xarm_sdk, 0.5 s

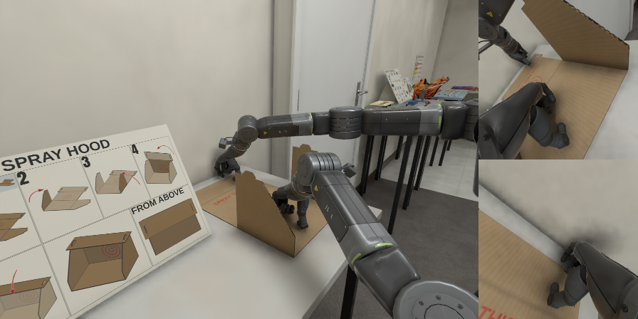R 762 -285 799, -9 5 -100, 87 -49 -10, 30, tips 16 16 107, 16 78 107, 6 44 74, -10 40 66, -21 39 59. L 521 -63 799, 1 0 -100, -53 85 0, 29, tips 16 -17 107, 16 -78 107, 6 -44 74, -10 -41 66, -21 -39 59. Camera 521 544 1202, 22 -91 -35, -97 -22 -3
right.set_servo_cartesian([762.3, -285.4, 799.1, -174.5, 0.1, 60.7])
right.set_gripper_position(261)
right.move_thumb(15.7, 16.2, 107.2)
right.move_index(15.9, 77.9, 107.4)
right.move_middle(6.2, 43.5, 74.1)
right.move_ring(-9.7, 40.1, 66.3)
right.move_little(-21.0, 38.9, 59.2)
left.set_servo_cartesian([520.7, -62.9, 799.0, -179.8, 0.5, -147.8])
left.set_gripper_position(258)
left.move_thumb(15.7, -16.6, 106.6)
left.move_index(16.0, -77.9, 107.2)
left.move_middle(6.0, -43.6, 74.0)
left.move_ring(-9.7, -40.5, 65.7)
left.move_little(-21.4, -38.8, 59.4)

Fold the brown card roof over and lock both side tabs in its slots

right.set_servo_cartesian([750.8, -278.0, 797.4, -174.4, 0.1, 60.7])
right.set_gripper_position(259)
right.move_thumb(15.7, 16.0, 107.3)
right.move_index(15.7, 78.1, 107.6)
right.move_middle(6.2, 43.6, 73.9)
right.move_ring(-9.7, 40.4, 66.2)
right.move_little(-20.7, 38.9, 59.3)
left.set_servo_cartesian([520.4, -62.5, 792.0, -180.0, 0.3, -147.6])
left.set_gripper_position(271)
left.move_thumb(16.7, -14.7, 107.6)
left.move_index(16.0, -77.1, 108.1)
left.move_middle(5.8, -43.6, 74.1)
left.move_ring(-9.7, -40.5, 65.8)
left.move_little(-20.8, -38.8, 58.7)
